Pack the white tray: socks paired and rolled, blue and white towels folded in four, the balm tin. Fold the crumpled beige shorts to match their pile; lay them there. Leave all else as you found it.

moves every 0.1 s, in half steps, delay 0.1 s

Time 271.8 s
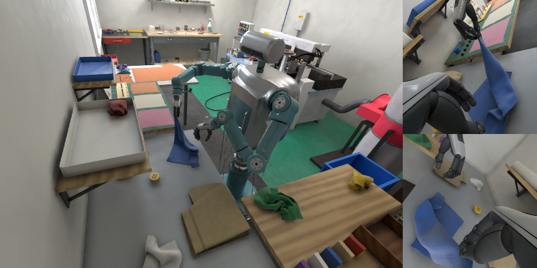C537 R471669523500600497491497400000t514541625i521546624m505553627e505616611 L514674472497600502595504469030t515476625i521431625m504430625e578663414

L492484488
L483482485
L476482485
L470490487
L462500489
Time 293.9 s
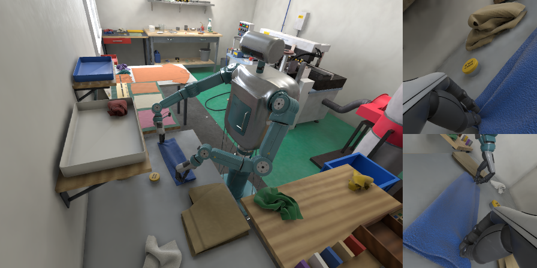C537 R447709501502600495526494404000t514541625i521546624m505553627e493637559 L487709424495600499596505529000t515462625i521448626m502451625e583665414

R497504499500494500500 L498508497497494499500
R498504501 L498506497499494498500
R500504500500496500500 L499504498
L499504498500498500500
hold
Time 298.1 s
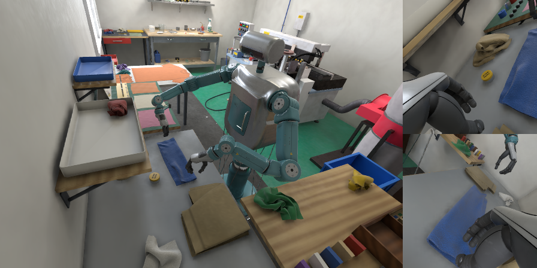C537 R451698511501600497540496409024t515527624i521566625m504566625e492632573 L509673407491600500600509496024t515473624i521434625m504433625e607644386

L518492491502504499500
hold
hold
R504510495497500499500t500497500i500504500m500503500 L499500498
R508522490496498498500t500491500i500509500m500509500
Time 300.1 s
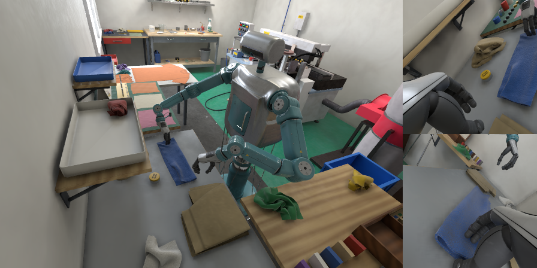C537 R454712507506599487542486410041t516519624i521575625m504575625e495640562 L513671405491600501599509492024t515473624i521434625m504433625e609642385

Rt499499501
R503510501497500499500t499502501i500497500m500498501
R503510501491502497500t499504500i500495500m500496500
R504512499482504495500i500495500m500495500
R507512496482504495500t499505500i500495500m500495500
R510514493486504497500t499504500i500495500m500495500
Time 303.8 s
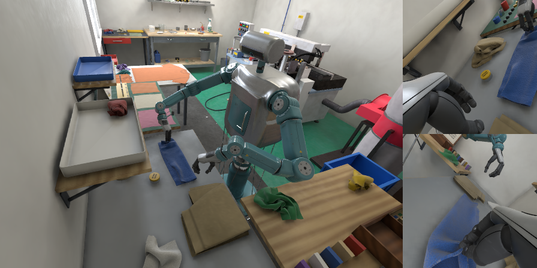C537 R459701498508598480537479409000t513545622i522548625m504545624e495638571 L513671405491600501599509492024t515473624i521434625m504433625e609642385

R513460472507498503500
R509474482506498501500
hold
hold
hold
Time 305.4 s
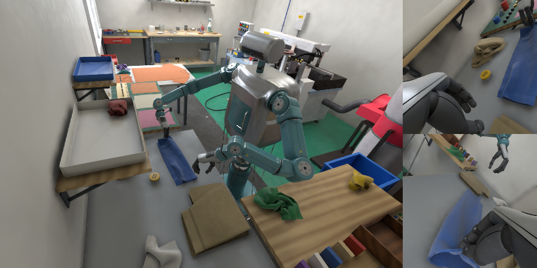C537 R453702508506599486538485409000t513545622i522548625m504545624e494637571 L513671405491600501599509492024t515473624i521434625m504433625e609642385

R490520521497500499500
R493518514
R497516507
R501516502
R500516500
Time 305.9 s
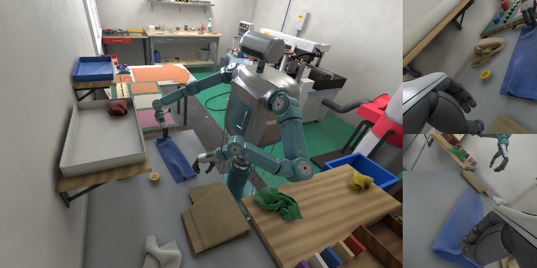C537 R451707512507599484538483409000t513545622i522548625m504545624e495639568 L513671405491600501599509492024t515473624i521434625m504433625e609642385

R501514497
R503512493
R503512493
R501508494
R501502497
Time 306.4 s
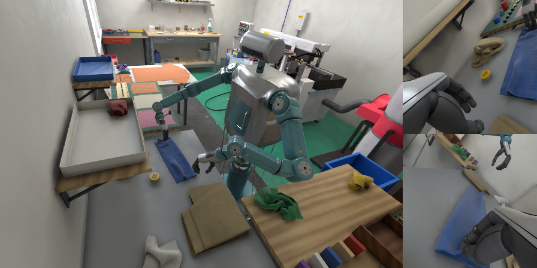C537 R452710511506599484538483409000t513545622i522548625m504545624e495640566 L513671405491600501599509492024t515473624i521434625m504433625e609642385

hold
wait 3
Rt506524488i497479489
R499500503t504510495i498493497m500504500
R498500504503500501500t502485502i500515501m500522502
R498500504504500502500t502470502i500527501m499535503
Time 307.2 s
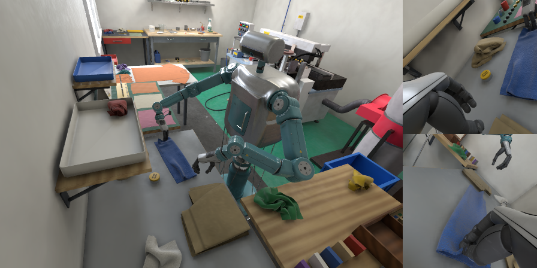C537 R452710511506599485538484409000t512545621i521550625m504551624e495640566 L513671405491600501599509492024t515473624i521434625m504433625e609642385

R498498504504500502500t503466503i501529500m500527502
R499498506t503475501i499524498m501520499
R497496507503500501500t501491500i499510499
R497494507506500501500t500499500i500502500m500503500
R496490505
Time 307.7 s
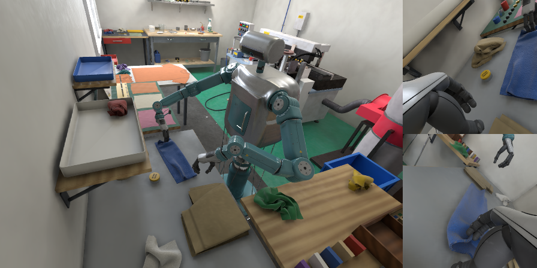C537 R451710513505599489538488408055t516512624i521582625m504583625e495639568 L513671405491600501599509492024t515473624i521434625m504433625e609642385

R498488504504500502500m500498500e493488512
R498490501e493488512
R499490498503500501500m500499500
R498490494503500501500
R498490494
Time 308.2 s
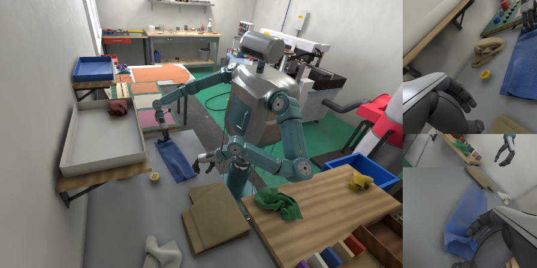C537 R450707513504600492538491408052t515513625i522580625m504581625e493636570 L513671405491600501599509492024t515473624i521434625m504433625e609642385

R500490493501500502500
R499488491503500501500
R499488488503500501500
R500490486
R499494491
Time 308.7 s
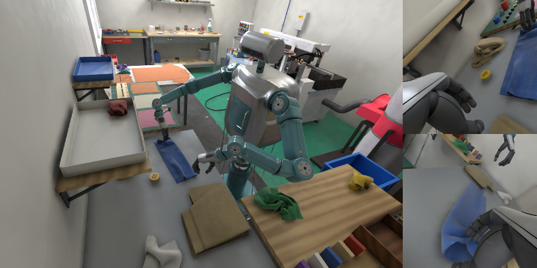C537 R450704510503600493538493408052t515513625i522580625m504581625e493635570 L513671405491600501599509492024t515473624i521434625m504433625e609642385

R499498496
hold
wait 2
R499502506501500502500t500503500i500497500m500497500
R498506508501502502500t500509500i500491500m500491500
R498508511t500512500i500488500m500488500
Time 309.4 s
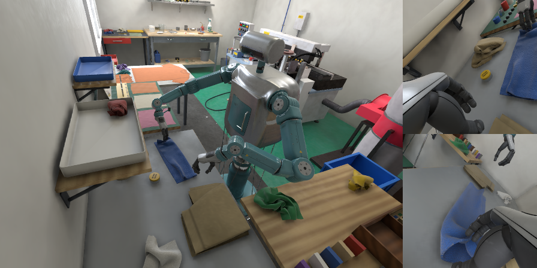C537 R450704511502600494538493408046t515516625i522577625m504577625e493635570 L513671405491600501599509492024t515473624i521434625m504433625e609642385

R498506511502502499500t500511500i500488500m500488500
R498506511502502499500t500509500i500495500m500495500
R499508510501502502500t500504500i500496500m500496500
R499508510501502502500t500500499m500499500
R499506510t500505498i499494499m500497499
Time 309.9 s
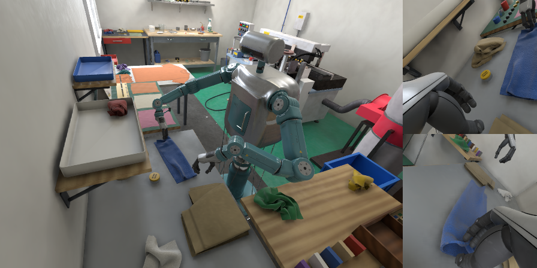C537 R450706513502600495536494407023t516528624i522565626m504566625e493636571 L513671405491600501599509492024t515473624i521434625m504433625e609642385

R501508509502502499500t500502500i499499500m500499500
R501508509t500504499i500497499m500499499
R501508509t500508498i500494498m500497499
R501508509t499499500i500501500m500500501
R503508508i500504501m500501501
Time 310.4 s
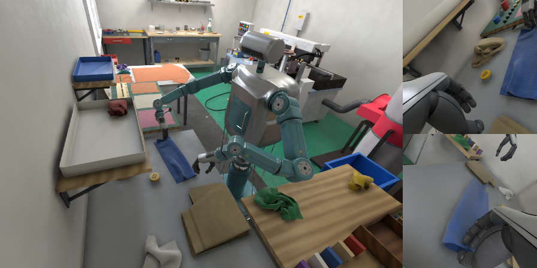C537 R450708516502600495535495407012t516534623i521560624m504563624e494637572 L513671405491600501599509492024t515473624i521434625m504433625e609642385

R503506508t500495502i500505501
R501504504t500498501
hold
hold
hold
Ri500511500
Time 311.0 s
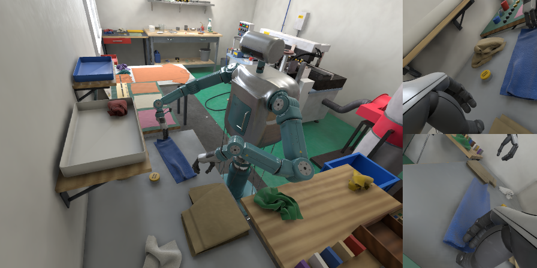C537 R450709517502600495535495407020t515529624i521565625m504564625e494637573 L513671405491600501599509492024t515473624i521434625m504433625e609642385

Ri499517502
Ri500517501
Ri500517500
Ri501516499
Ri500511499
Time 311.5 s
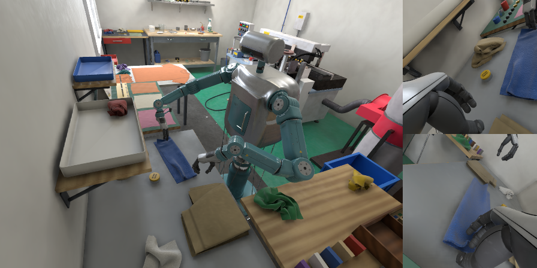C537 R450709517502600495535495407033t515529624i521591626m504564625e494637573 L513671405491600501599509492024t515473624i521434625m504433625e609642385

hold
hold
hold
R500494500t500486500i500483500m500514500
R500486500t500484500i500485500m500516500
R500484500
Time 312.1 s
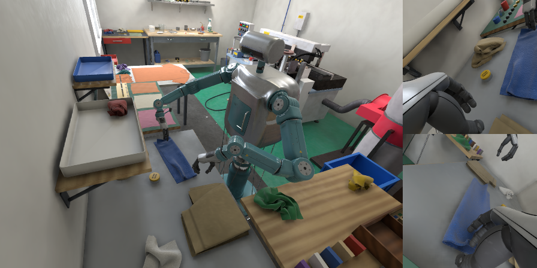C537 R450708517502600495535495407044t515519625i521583626m504575625e494636574 L513671405491600501599509492024t515473624i521434625m504433625e609642385

R500488500
R500494500
R501496497
R501498494500498500500
R501498490
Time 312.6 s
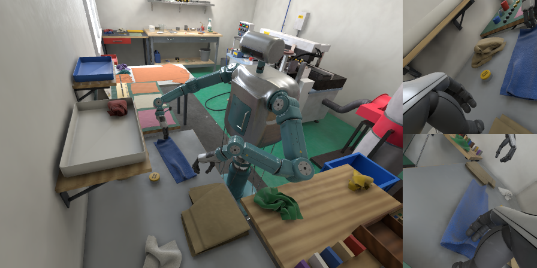C537 R450706516502600495536495407052t515514624i521581626m504580625e494636574 L513671405491600501599509492024t515473624i521434625m504433625e609642385

R503498486
R503500483
R503500483498498501500
R502500484
R501500490
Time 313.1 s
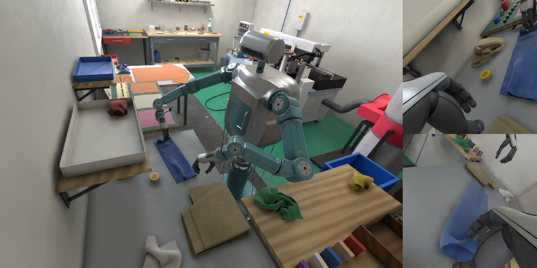C537 R451706512502600495537495407052t515514624i521581626m504580625e494636572 L513671405491600501599509492024t515473624i521434625m504433625e609642385

hold
hold
R501502504t500504500i500497500m500497500
R498502508t500510500i500492500m500492500
R498502511t500513500i500488500m500488500
R498504511500502500500t500511500i500488500m500488500
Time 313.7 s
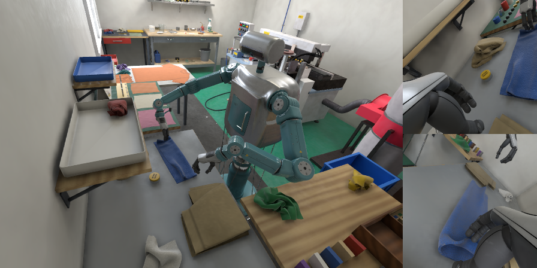C537 R451706513502600495537495407040t515520624i521576626m504575625e494636572 L513671405491600501599509492024t515473624i521434625m504433625e609642385

R498504511t500503499i500497499m500499499
R497504509t501513497i500491498m501496499
R497504509502502499500t500502500i500497500m500497500
R498504508t501506499i500495499m500496500
R498504508t500496502i500502501m500500501
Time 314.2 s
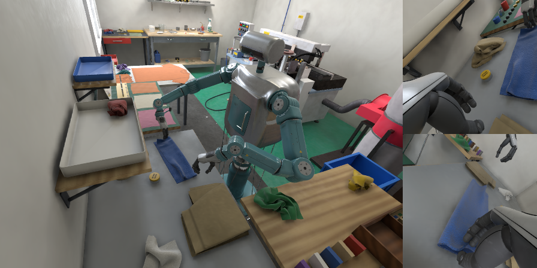C537 R450707516502600495535495407018t515532623i521564625m504565625e494636573 L513671405491600501599509492024t515473624i521434625m504433625e609642385

R498504508t500502500i500498500m500499500
R497504507t501512496i500492498m500495498
R500506507t500498500i500500501m500499500
R502506506i500503501
R500506507
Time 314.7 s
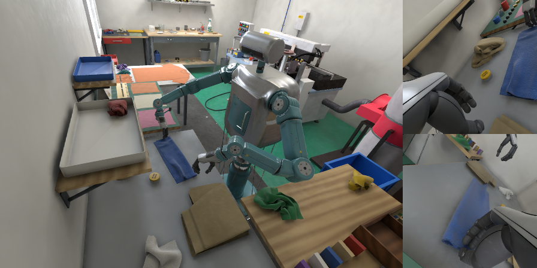C537 R450708517502600495535495407008t516538622i521559624m504562624e494637573 L513671405491600501599509492024t515473624i521434625m504433625e609642385

hold
hold
hold
Ri500510500
Ri500517502
Ri500517501
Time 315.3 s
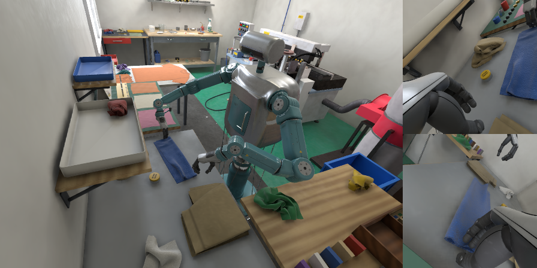C537 R450709518502600495535495407022t515529624i521569626m504564625e494637573 L513671405491600501599509492024t515473624i521434625m504433625e609642385

Ri500517500
Ri500517499
hold
Ri500509499
Ri500505499
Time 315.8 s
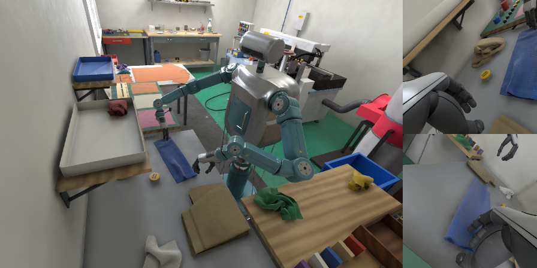C537 R450709518502600495535495407036t515529624i521595626m504564625e494637573 L513671405491600501599509492024t515473624i521434625m504433625e609642385

hold
hold
R500492500
R500482500
R500478500
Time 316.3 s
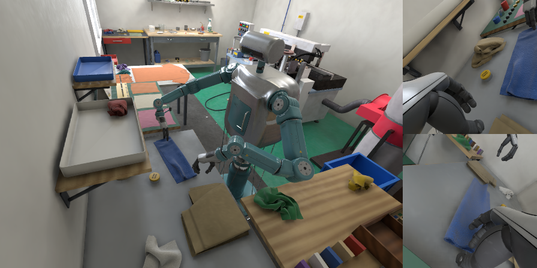C537 R450707518502600496535495407038t515529624i521599625m504564625e494636574 L513671405491600501599509492024t515473624i521434625m504433625e609642385

R500480500
R500480500
R501482497e495486511
R500484493e496486505
R500484493
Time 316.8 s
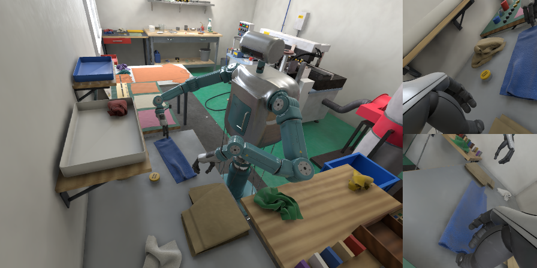C537 R450702518502600496535495407038t515529624i521599625m504564625e493634577 L513671405491600501599509492024t515473624i521434625m504433625e609642385

R502484492
R502486492
R502492492
hold
hold
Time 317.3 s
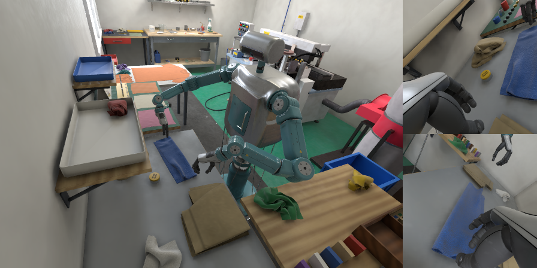C537 R450699516502600496535495407038t515529624i521599625m504564625e493633577 L513671405491600501599509492024t515473624i521434625m504433625e609642385

hold
R499502503 L501500502
R501500504 L501500504 B501501500
R502500506 L502500506 B502503500
R501500509 L501500509 B502504500
R502500511 L502500511 B503505500
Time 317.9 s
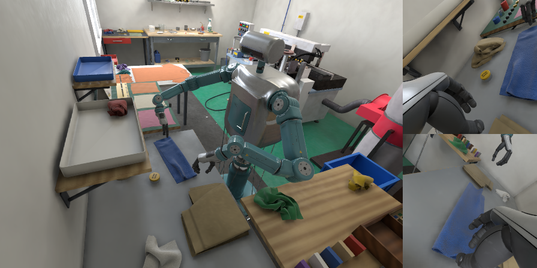C537 R450699516502600495535495407038t515529624i521599625m504564625e493633577 L513671405491600501599509492024t515473624i521434625m504433625e609642384

R505500516 L503500515 B504506500
R505500518 L504502517 B505507500
R503500519 L506502520 B506508500
R504500521 L505500523 B506509500
R505500526 L505500526 B506510500
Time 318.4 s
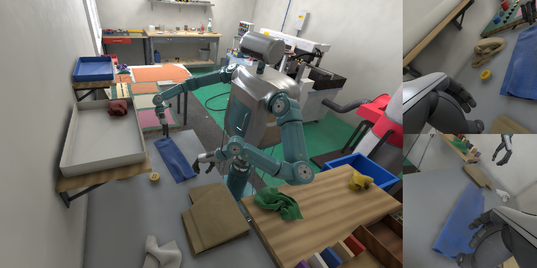C537 R450699516502600495535495407038t515529624i521599625m504564625e493633577 L513671405491600501599509493024t515473624i521434625m504433625e608643381

R506500527 L505500526 B507510501
R507500529 L507500529 B508511501
R505500530 L505500530 B508512500
R507500532 L507500532 B509513500
R508500531 L507500532 B509513500
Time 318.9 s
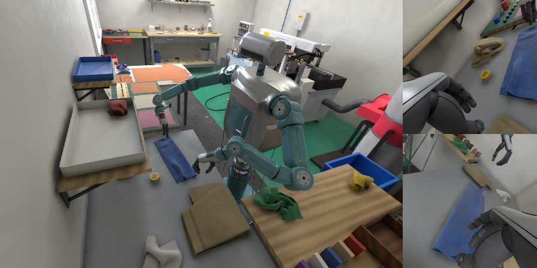C537 R450699516502600495535495407038t515529624i521599625m504564625e494632576 L513671405491600501599509493024t515473624i521434625m504433625e605646374

R507500532 L508500533 B509513500
R506500534 L508500533 B509513500
R509500535 L508500533 B509513500
R508502533 L506500534 B509513500
R507500532 L507500532 B509513500
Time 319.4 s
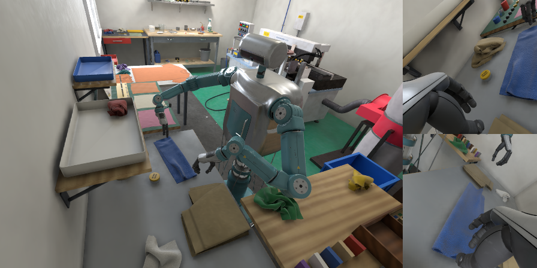C537 R450699516502600495535495407038t515529624i521599625m504564625e495631574 L513671405491600501599509493024t515473624i521434625m504433625e602649369

R507500532 L507500532 B508513501
R508500531 L507500532 B508513501
R508500531 L508500531 B508512500
R504500528e507488517 L506500527 B508511500
R504500528 L504500528 B507510500
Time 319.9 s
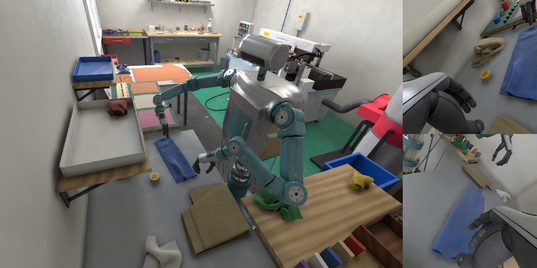C537 R450699516502600495535495407038t515529624i521599625m504564625e496629570 L513671405491600501599509493024t515473624i521434625m504433625e596654363

R504500524 L505500526 B507510500
R505500523 L505500523 B506509500
R505500518 L505500518 B505508500
R505500518 L504498517 B504507500
R504500517 L503500515 B504506500
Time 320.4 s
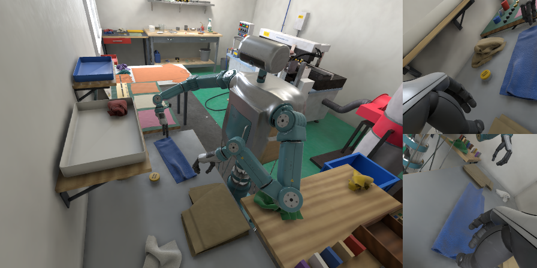C537 R450699516502600495536495407038t515529624i521599625m504564625e496628568 L513671405491600501599509493024t515473624i521434625m504433625e592656360

R502500511 L502500513 B503504500
R500500507 L501500509 B503503500
R502500506 B502502500
L501500502
L501500502
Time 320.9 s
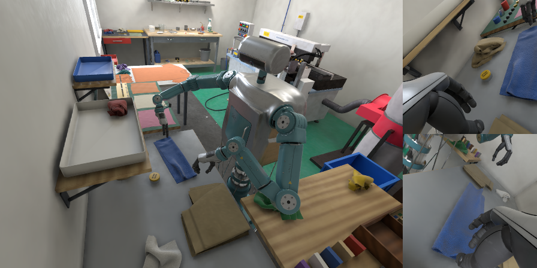C537 R450699516502600495536495407038t515529624i521599625m504564625e496628567 L513671405491600501599509493024t515473624i521434625m504433625e591657360

hold
hold
hold
R501502497t500486500i500481500m500515500 L488508515500514500500t500503500i500497500m500497500
R499502496500498500500t500484500i500482500 L478516529499528498500
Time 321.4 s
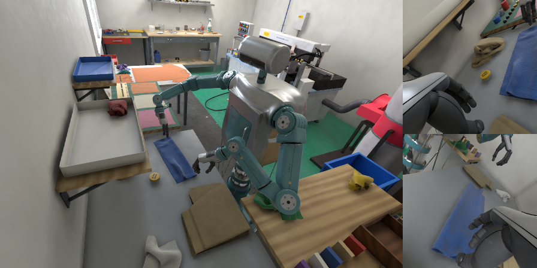C537 R450699516502600495536495407040t515526624i521594626m504568625e496628567 L512671406491600501599509489025t515473624i521433625m504433625e590657360

R498504494500496500500i500486500m500513500 L472520533499534498500m500498500
R497504492500496500500i500496500 L473522532499536498500
R499504491500496500500 L475524531499536498500
R499504491500496500500 L475524531500536500500
R498506489500494500500 L477526530500534500500
